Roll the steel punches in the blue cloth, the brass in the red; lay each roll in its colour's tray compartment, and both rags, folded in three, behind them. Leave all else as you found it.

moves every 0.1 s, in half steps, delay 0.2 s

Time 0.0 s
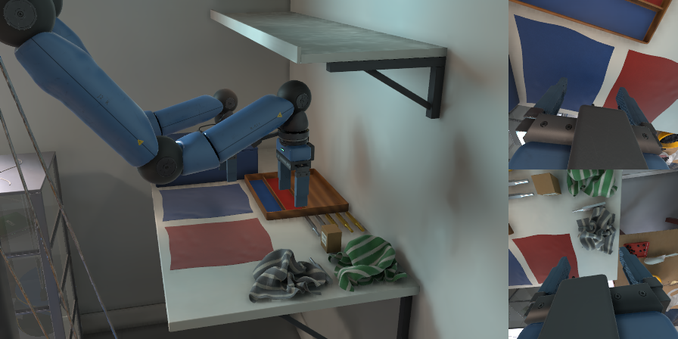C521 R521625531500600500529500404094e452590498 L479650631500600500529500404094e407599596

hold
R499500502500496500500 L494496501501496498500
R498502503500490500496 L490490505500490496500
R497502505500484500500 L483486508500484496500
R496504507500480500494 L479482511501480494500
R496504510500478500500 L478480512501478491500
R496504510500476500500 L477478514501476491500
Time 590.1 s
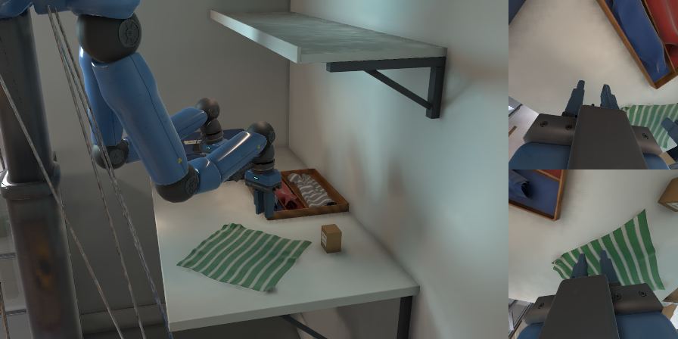C521 R509663585505600501576497436025e456611522 L473659640512599504572494431033e400618596

R523498486498464499500 L504506472501526503500
R522500488498464499500 L504506472502528504500
R522502488498464499500 L503506473501528506500
R522502488497464501503 L504506474500526504500
R522500488497464501500 L506504475501524503500
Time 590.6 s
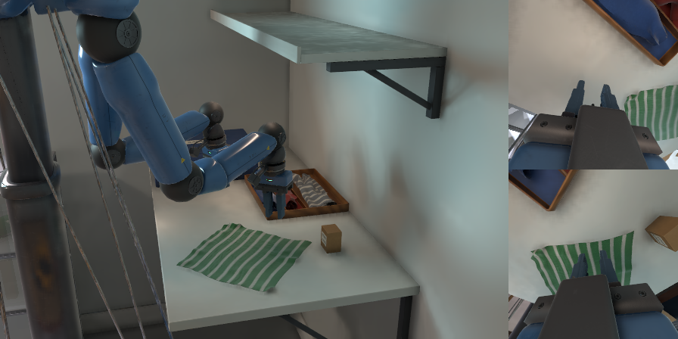C521 R515663582505600502592496462025e459610522 L474660633509600503554497416033e399618596

R524500489497464501500 L504504474501522503497
R522502490497464501500 L503506476501522503500
R521502489497464501500 L503506476501522503497
R520504487499466502500 L506506475501522503500
R521504489499466502500 L507508474501524503500
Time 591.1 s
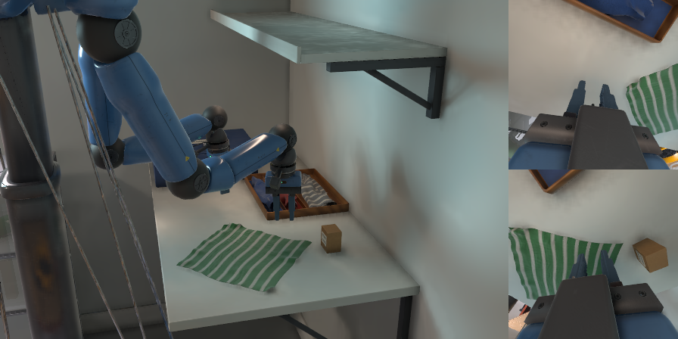C521 R522664579503600500600497499028e463609523 L476662625506600502532500405030e399618596

R521502489499464502500 L505508473501524503500
R521502489499464502500 L505508473499524502500
R520504491500464500500 L506508471499526502500
R517506492500464500503 L506508471501526503500
R517506492499464502500 L507510469501526503500
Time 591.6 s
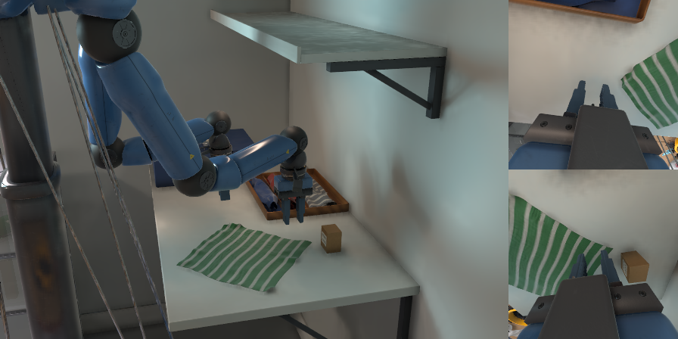C521 R527665576501600501595498530028e466608523 L477664618504600501511500401030e399618596

R516504493499464502500 L507510469501526503500
R513504494499464502500 L507510469499524502500
R511506493500466500500 L507510469499524502500
R510506495500468500500 L506510471499524502500
R508508498500468500500 L506510471499522502500
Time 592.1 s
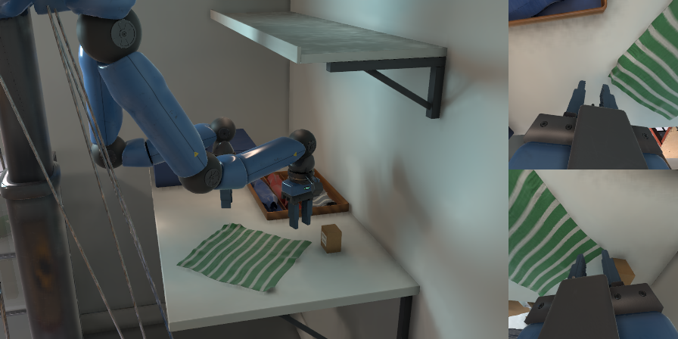C521 R531666574500600500578500562031e469606523 L480667609502600501485501401030e400618597

R507510500500468500500 L505508473499520502500
R506510499500468500500 L505508477500520500500
R504514498500470500500 L506506480500518500500
R503516499500472500500 L504506482499514502500
R503514499500476500500 L503504483499512502500
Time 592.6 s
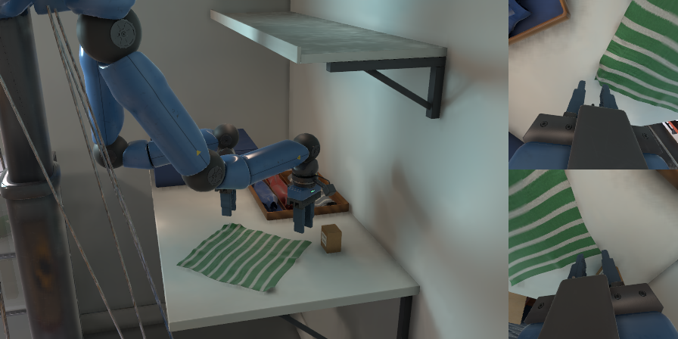C521 R533669574500600500558500581031e471605524 L481670603501600500468501405030e401618598

R503508499500482500500 L503504488500510500500
R501504498500490500500 L501502494500506500500
hold
R500500500
hold
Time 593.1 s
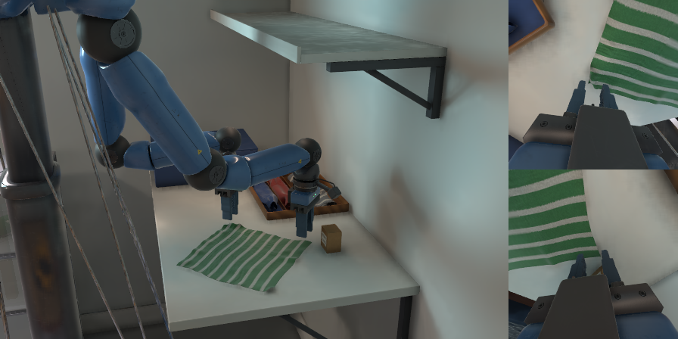C521 R533672574500600500546500589031e471605524 L482671601500600500461500408030e402618598

L500500500
R500506500500496500500 L501506498
R503512499498492499500 L504514498500498500500
R503518499498488499500 L507520497
R503520499500488500500 L507522497499498502503
R503518499500488500500 L507520497
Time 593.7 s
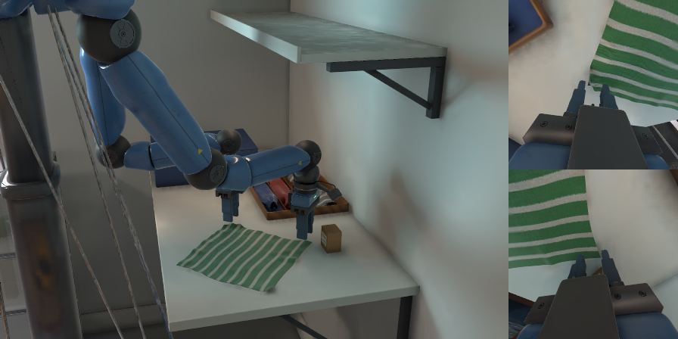C521 R534675574500600499540501592031e472604525 L483674600500600500462500407030e403618598

R503516499500490500500 L507518497
R500514500 L503516499
R500510500 L500512500498500499503
R500508500 L498510499
R500506500 L500508500
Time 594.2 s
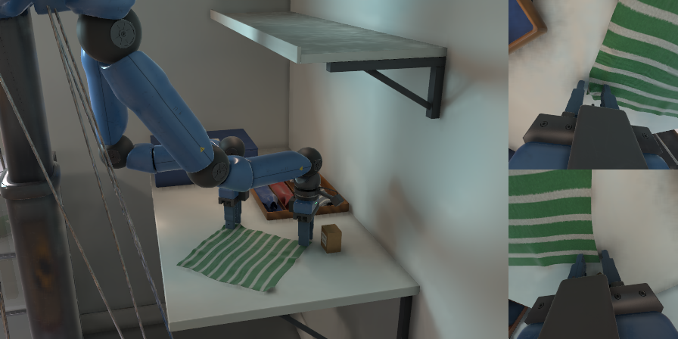C521 R534679574500600499535501594031e473603525 L484678600500600499463499407033e404618598

R500506500 L500506500
R500506500500500500495 L500506500500500500494
R499506497 L499506497
R499506494499500502489 L498506496500500500493
R496506491 L497506493
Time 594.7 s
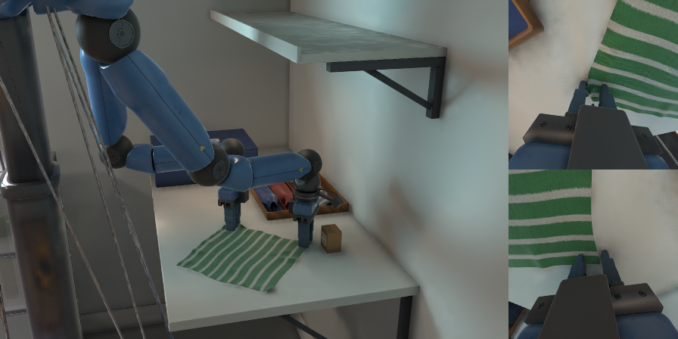C521 R534679574500600499535501594031e474603526 L484679599500600498463498407027e404618598

R496506491500500500484 L497506493502500501495
R497506493 L497506493
R495506492500500500494 L497506493500500500495
R496506491 L495506492
R496506491500500500497 L495506492500500500497
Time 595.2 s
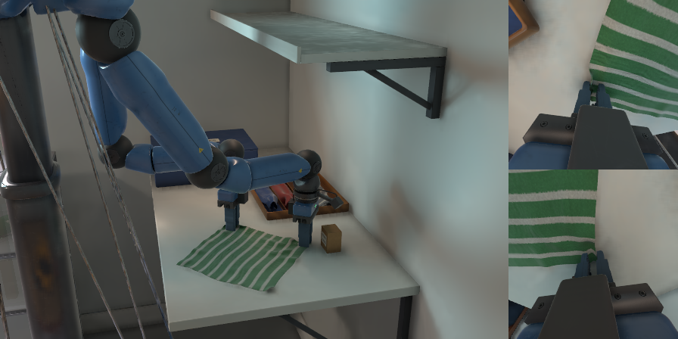C521 R534679572500600499535501594009e472604524 L483679597499600499463499407010e404618598

R496506491 L495506492
R495506492 L497506493
R497506493 L498506496
R498506496499500502503
hold
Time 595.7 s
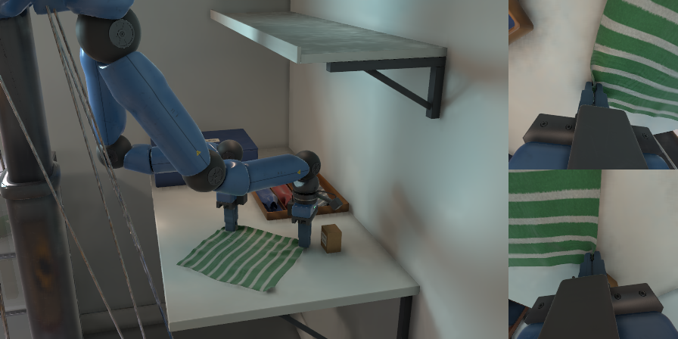C521 R533679571500600499535501594005e471605523 L482679596500600499463499407007e403618598

R498506496499500502495
hold
hold
hold
R498506499
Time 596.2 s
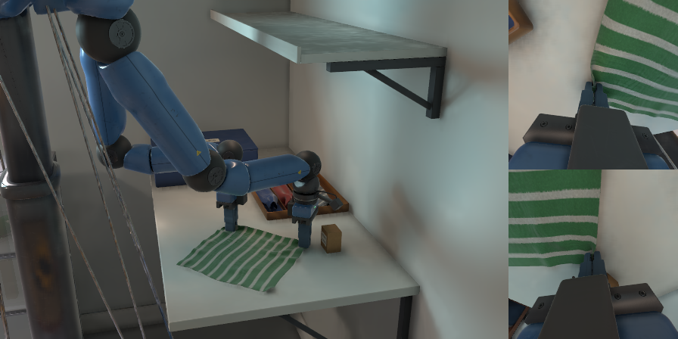C521 R533679570500600499535501594001e471605523 L482679596500600499463499407007e403618598

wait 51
R496498495500502500500 L498500499500502500500
R494492491501504498500 L497492498501504498500
R494482491501506498500 L498482499501504498495
R494476491501508498500 L497476498501506498500
R493474489501510498500 L498474499501506498500
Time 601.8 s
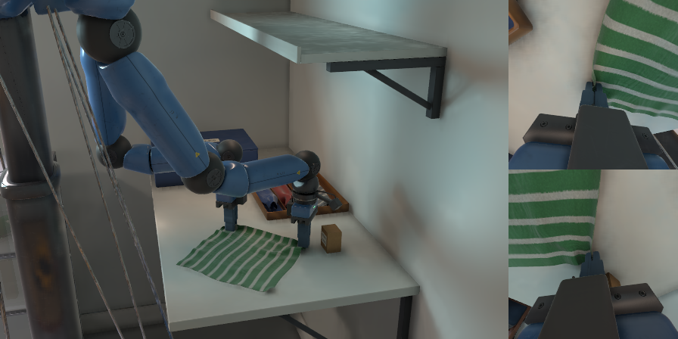C521 R533678569500600499537500593001e469607521 L482678596500600499461499408005e402618598

R492472486502510497500 L497474501502508497500
R489472484503512495500 L500470500503510495500
R487470483503514492500 L502468501503512492500
R483466478503516488500 L502466504503516488500
R482464477504518486500 L501462503505518484500
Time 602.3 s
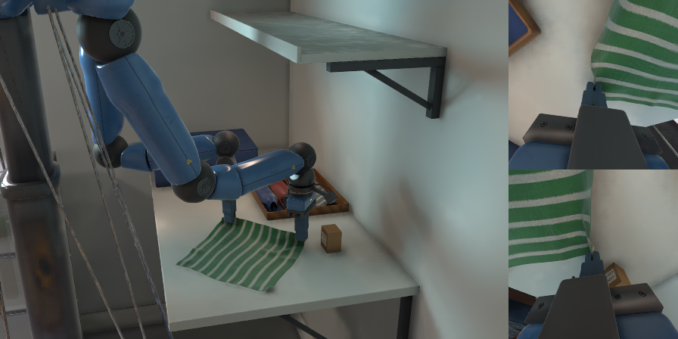C521 R530670566504600501546497589001e463611516 L482670596504600501454503411002e400618598

R478462475506520483500 L501460503507520481500
R479460473507522481500 L502460504507522481500
R480460476507522481500 L504460505509522482500
R481460478509522482500 L504460505510522480500
R481460481509520482500 L507460504510522480500
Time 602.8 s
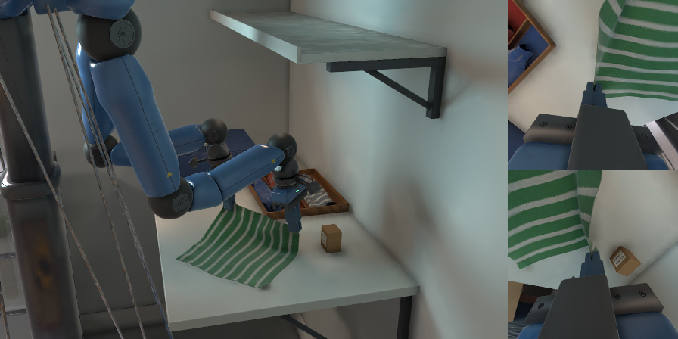C521 R524659558522597505562482577001e450616507 L483659597522598505439517423002e392617599

R481462481511520483500 L507462507511520483500
R478462482512520481500 L512462507513520482500
R480462483512522481500 L514462508513522482500
R482462484513522482500 L515460510514522481500
R482462487514520481500 L515460510514520481500
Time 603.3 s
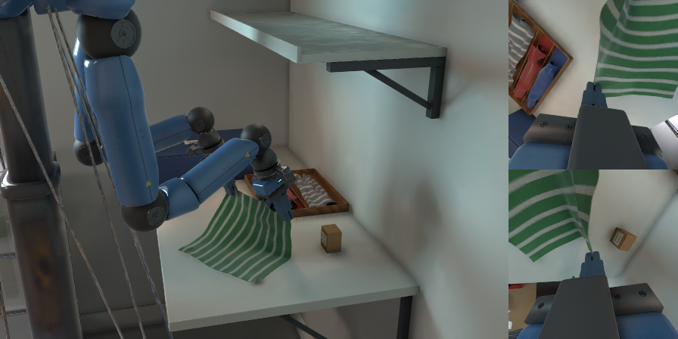C521 R519648553540591509571463561001e438618498 L485648599540591509429536440002e385616599

R486460492514518481500 L518460509514518481500
R490460494515516483500 L520460510514516481500
R493460496515516483500 L520458510514516481500
R497458498514516481500 L520458510516514482500
R497458501514514481500 L520458510516514482500
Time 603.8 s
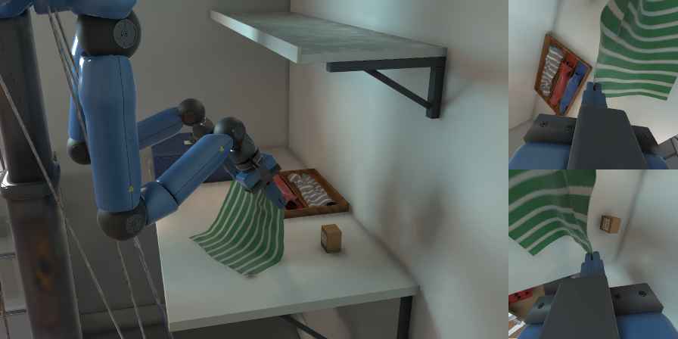C521 R515637550556582513572444542001e430618490 L490637601557581512429556459002e381615600

R499456502516512482500 L522456509516514482500
R497456501516512482500 L524456510514512481500
R497458501514510481500 L524456510514510481500
R499460502513508482500 L524458510513508482500
R501460503511506483500 L524460510511506483500
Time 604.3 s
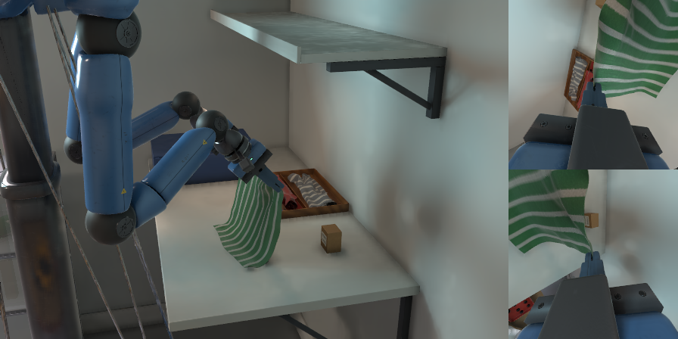C521 R515625551572568516564427524001e426617485 L496625604572568516436573476002e380615599

R504460505508504484500 L525460513508504484500
R507460507508504484500 L525460513508504484500
R514460508508504484500 L526460514508502484500
R517460511507502485500 L526460514507502485500
R522460514507500485500 L526460514507502485500
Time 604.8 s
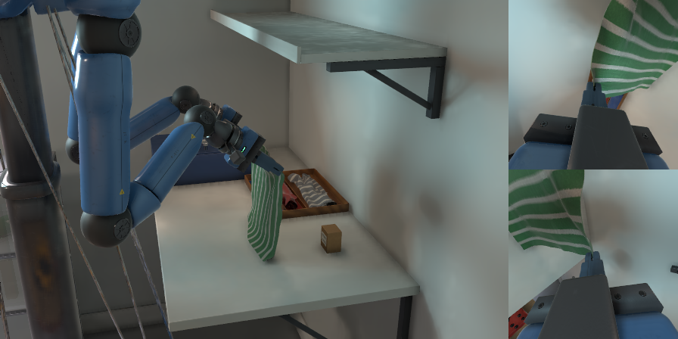C521 R516615552581556517554417515001e427617484 L502615607581556517446583485002e383616598

R524462515507502485500 L526462514507500485500
R524466515506502487500 L525466513504500486500
R522470514503500488500 L520470513505502489500
R517476511504500490500 L517476511504502490500
R512482507501500494500 L512482507501500494500
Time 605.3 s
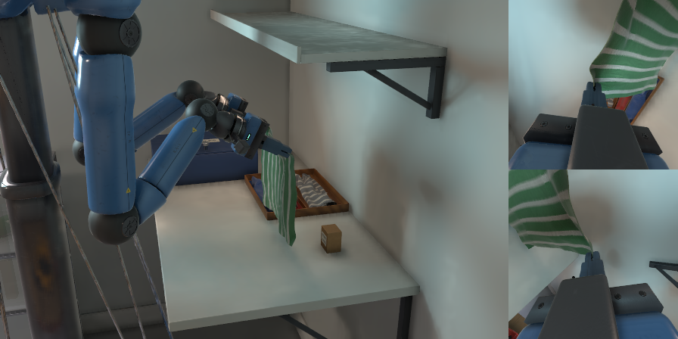C521 R522605556587545519543410510001e430618488 L509605611588544519457590490002e388617597

R507488504502500497500 L507488504
L502494501501500498500
hold
hold
hold
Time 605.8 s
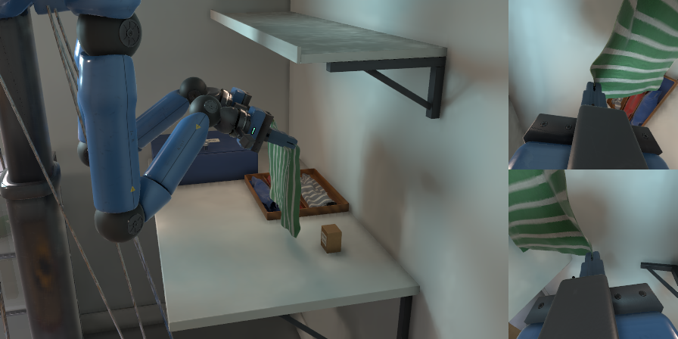C521 R524601557589541520540409508001e431618490 L512601613589541519460591492002e390617597

hold
hold
hold
L500500500
hold
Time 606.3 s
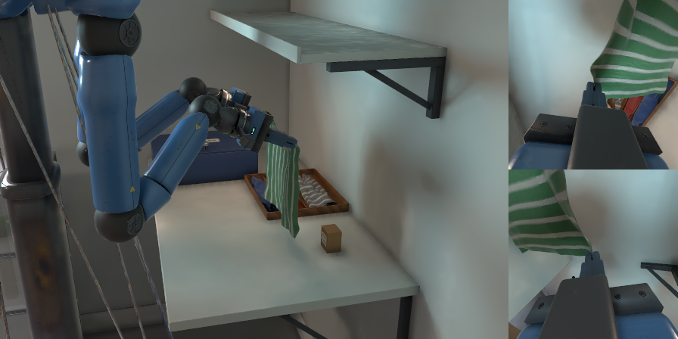C521 R524602557589541520540409508001e431618490 L512601613589541520460591492002e390617597

hold
hold
hold
hold
hold
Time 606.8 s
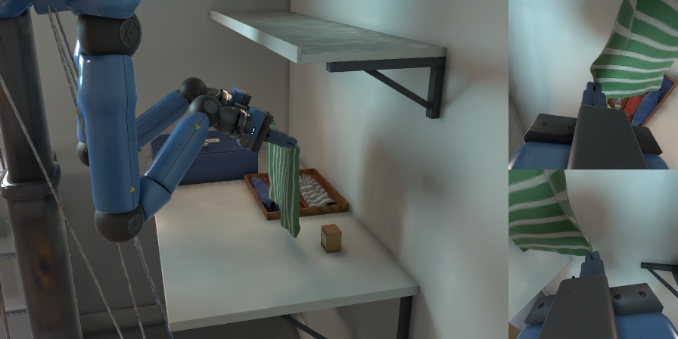C521 R524602557589541520540409508001e431618490 L512601613589541520460591492002e390617597

hold
hold
hold
B500506500
B500517500
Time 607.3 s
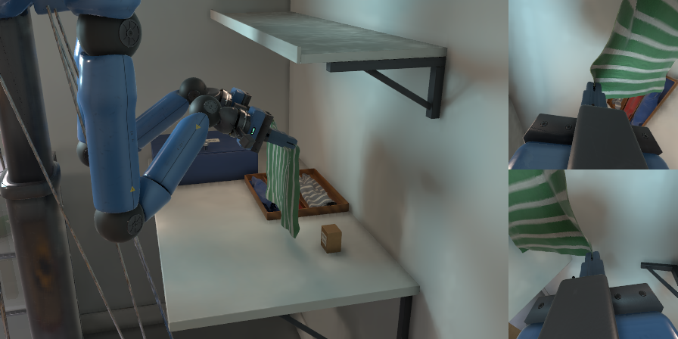C521 R524602557589541520540409508001e431618490 L512601613589541520460591492002e390617597

B500529500
B500539500
B499546501
R496498510498502499500 B499549501
B500546500
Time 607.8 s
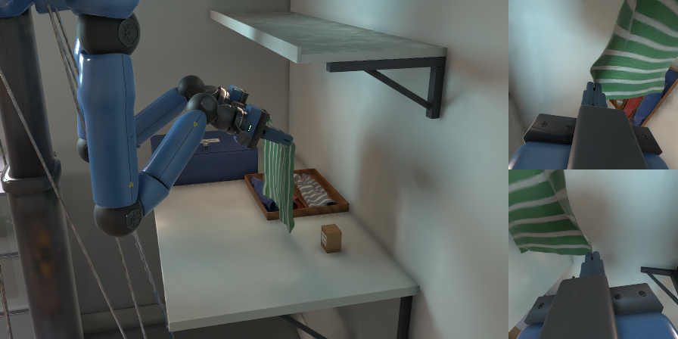C521 R520602569589541520540409508001e426618506 L508601625589541520460591492002e385617613

R500500496 B500540500
B500531500
B500521500
B500509500
hold
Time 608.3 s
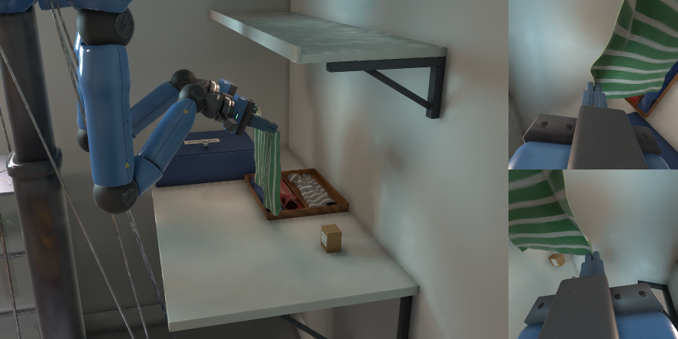C521 R513601593589541519540409509001e420618525 L501602649589541519460591491002e379617632

hold
hold
hold
hold
hold
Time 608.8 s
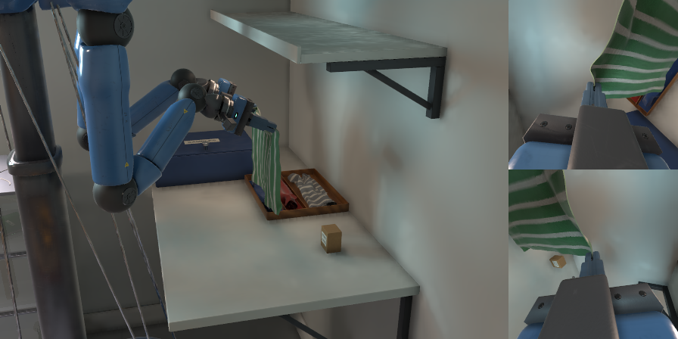C521 R514602592589541520540409508001e420618525 L501601647589541520460591492002e379617632

hold
hold
hold
hold
hold
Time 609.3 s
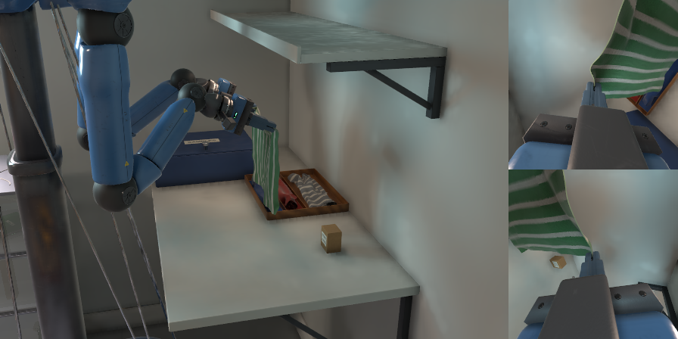C521 R513601593589541519540409509001e420618526 L501601649589541520460591491002e379617633

hold
hold
hold
hold
hold
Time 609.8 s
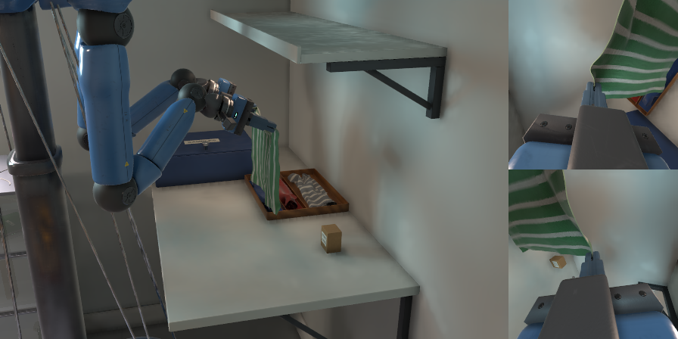C521 R513602593589541519540409509001e420618525 L501602649589541520460591491002e379617633

hold
hold
hold
hold
hold
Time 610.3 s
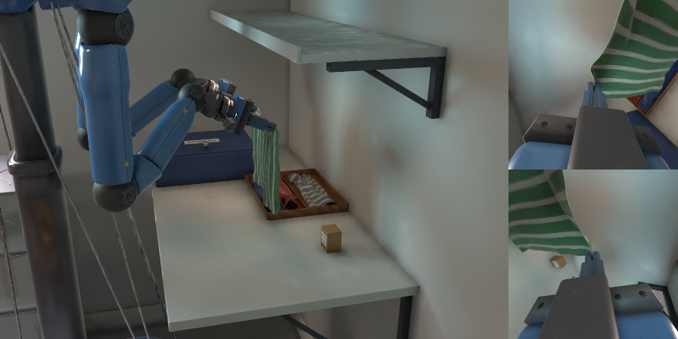C521 R513602593589541519540409509001e420618525 L501602648589541520460591491002e379617633

hold
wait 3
R508498510501500498500 L510498511
R518496521 L519496522501500498500
R527496529500500496500 L527496529500500496500
R532496532500500496500 L531496534500500496500
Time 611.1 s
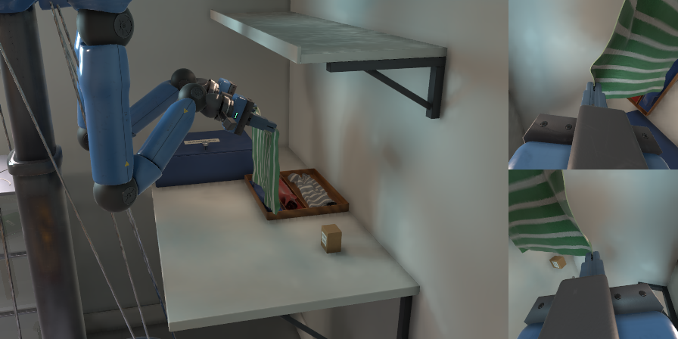C521 R515601595590540520539408508001e422618528 L503601651589540520461592492002e381617632

R533496535500500496500 L532496536500500496500
R533494537500500496500 L534494536501500494500
R535494538500500496500 L536494537
R538494538502500497500 L538496538502500497500
R539496536502500497500 L538498538502500497500
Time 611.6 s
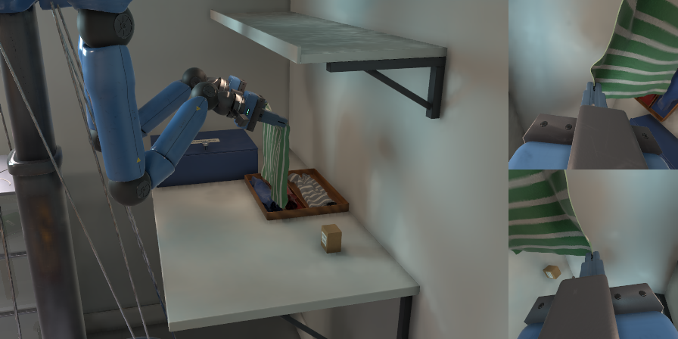C521 R524600605591536519535407508001e429618537 L512600660591536520465593492002e391618633

R538498533 L539498536
R537498531501500498500 L538498533499500497500
R539498532501498498500 L539498532
R541500533 L542500531
R544500532499500497500 L544500532501498498500
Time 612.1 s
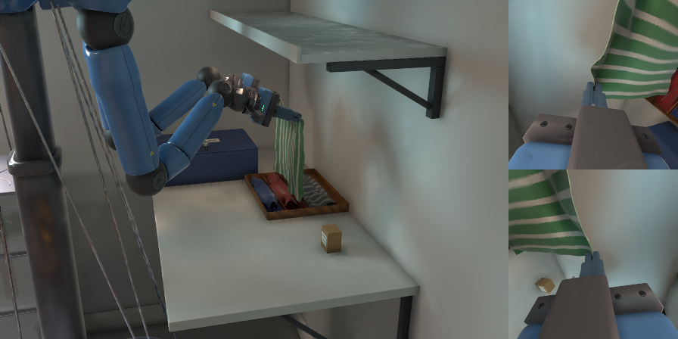C521 R535600614592534520534406507001e437616547 L523600670592534520467594493002e402618636

R546500531 L545500533
R546500531501500498500 L547500534501500498500
R545500530 L546500531
R543500529 L544500528
R541500525 L539500524
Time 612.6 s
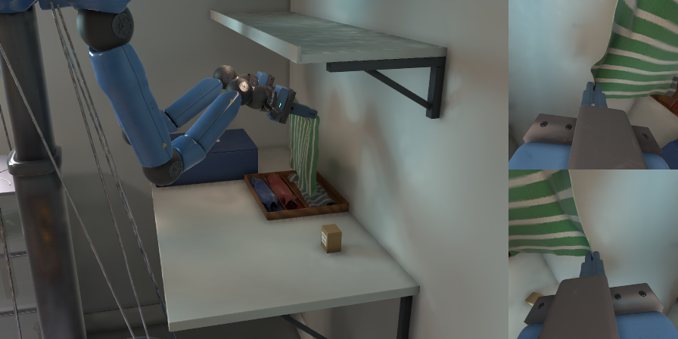C521 R547600622592533520532406507001e446612556 L535600678592533520468594493002e414615642

R536502522 L536502522
R532502517 L531502519
R526502514 L525500513
R520502510 L520502510
R516504505 L517506506
